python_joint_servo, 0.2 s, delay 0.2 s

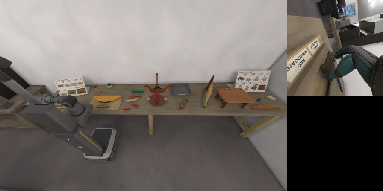R joints -88 81 -32 55 -9 -8 12, 295 644 801, 48 24 -84, 0 96 27, 61, tips 12 2 105, 17 76 105, 3 76 105. Torso joints 563. Base. Camera -544 -825 1751, 71 9 -70, 6 -100 -7
arm.servo_j([-1.540, 1.406, -0.553, 0.955, -0.158, -0.146, 0.216])
arm.gripper.move(0.061)
arm.move_thumb(0.012, 0.002, 0.105)
arm.move_index(0.017, 0.076, 0.105)
arm.move_middle(0.003, 0.076, 0.105)
torso.move(0.563)
base.move(0.000, 0.000, 0.000)

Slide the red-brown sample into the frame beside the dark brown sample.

arm.servo_j([-1.543, 1.347, -0.540, 1.033, -0.179, -0.175, 0.207])
arm.gripper.move(0.067)
arm.move_thumb(0.012, -0.001, 0.105)
arm.move_index(0.018, 0.080, 0.105)
arm.move_middle(0.003, 0.079, 0.105)
